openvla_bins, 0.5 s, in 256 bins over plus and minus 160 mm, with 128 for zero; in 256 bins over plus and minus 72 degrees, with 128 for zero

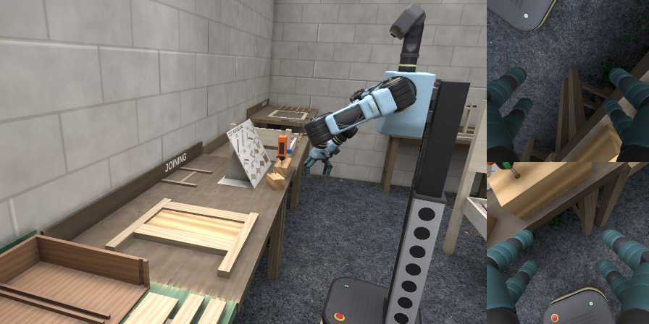R 383 -20 1650, -54 61 58, 72 -3 70, 67, tips 19 -42 131, 19 42 131, -19 42 131, -19 -41 131. L 348 56 1515, -5 94 34, -98 2 -20, 81, tips 19 48 131, 19 -49 131, -19 -48 131, -19 48 132. Base. Camera 1376, 4 -95 -31

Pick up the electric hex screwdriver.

78 99 129 159 91 148 155 128 128 128 128 128 128 128 128 128 128 128 128 128 128 128 128 128 128 184 128 128 128 128 128 128 128 128 128 128 128 128 128 128 128
